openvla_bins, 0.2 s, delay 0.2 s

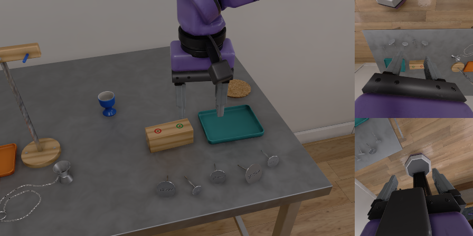R 427 -61 557, 3 76 65, 100 -4 0, 94. L 41 -18 585, 3 74 67, -100 5 -1, 56. Camera 639, -3 -76 -65

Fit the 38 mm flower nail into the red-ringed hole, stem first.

128 128 128 128 128 128 255 138 149 156 132 128 129 152
